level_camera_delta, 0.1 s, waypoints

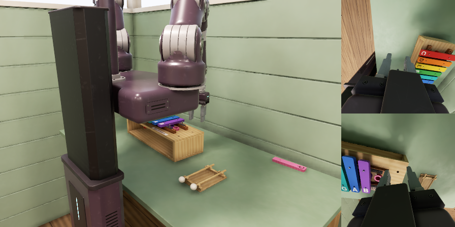R 121 371 1126, 0 100 2, 86 1 -51, 47. L -315 282 1253, 0 100 0, 81 0 59, 37. Base. Camera 1298, 0 30 95, 100 0 0

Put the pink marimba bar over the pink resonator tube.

R574504473500471497500 L500500500 B500499500
